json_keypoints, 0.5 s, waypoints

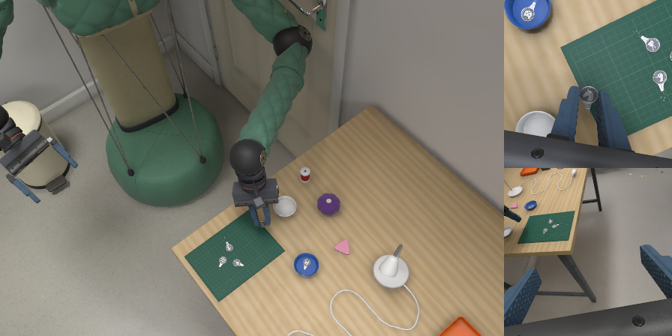R 640 -346 256, 79 33 -51, 37 -93 -3, 110. L 905 70 70, 36 -8 -93, -47 -87 -11, 19. Camera 1488 -156 1347, -49 19 -85, 47 88 -8
{"right": {"points": [544.8, -385.9, 317.1, 615.8, -285.8, 257.3, 664.0, -406.5, 254.0]}, "left": {"points": [861.7, 78.9, 181.4, 896.1, 52.2, 67.8, 914.7, 86.8, 72.2]}}

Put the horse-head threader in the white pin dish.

{"right": {"points": [544.7, -386.3, 317.3, 615.8, -286.4, 257.5, 664.0, -407.1, 254.3]}, "left": {"points": [875.6, 145.7, 166.4, 871.5, 128.5, 46.2, 890.3, 161.5, 46.8]}}
